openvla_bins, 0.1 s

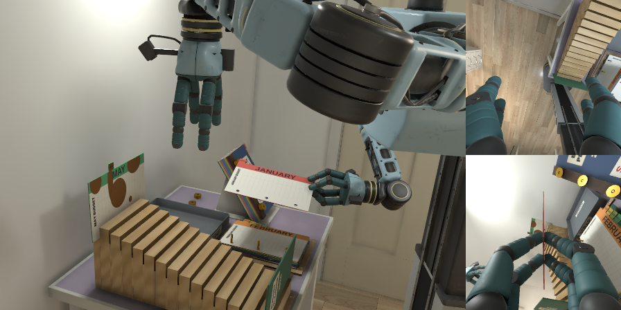R 212 81 1227, -99 -12 0, -10 83 55, 0, tips 19 -5 130, 19 6 130, -19 6 130, -19 -5 130. L -53 -42 713, -6 94 33, 11 -33 94, 112, tips 19 66 131, 19 -66 131, -19 -66 131, -19 66 131. Base. Camera 663, 6 -94 -33

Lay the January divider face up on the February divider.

128 143 135 122 133 128 0 128 128 128 128 128 128 128 128 128 128 128 128 128 128 128 128 128 128 255 128 128 128 128 128 128 128 128 128 128 128 128 128 128 128
